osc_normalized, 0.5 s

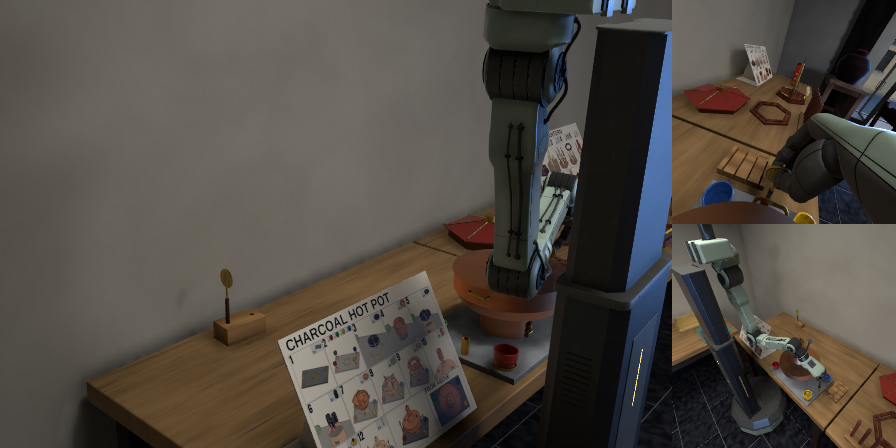R 211 -566 181, 29 -11 -95, -14 -99 7, 0, tips 19 45 148, 30 62 150, 8 64 149, -13 51 67. Base. Camera -448 1199 872, 57 -75 -34, -79 -61 2

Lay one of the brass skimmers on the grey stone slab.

[-0.001, 0.002, -0.005, 0.000, 0.000, 0.000, 0.98, -0.008, -0.107, 0.037, 0.011, 0.056, 0.020, 0.004, 0.049, 0.021, 0.000, 0.000, 0.000, 0.000, 0.000, 0.000]
